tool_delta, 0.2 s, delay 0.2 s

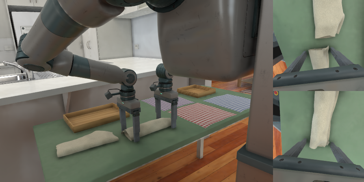R 130 396 877, 0 100 0, -53 0 85, 104. L -49 397 765, 0 100 0, -53 0 85, 104. Base. Camera 413, -1 25 97, 100 5 0

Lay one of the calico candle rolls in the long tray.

R499501501500500500484 L500499502500500500484 B500500500
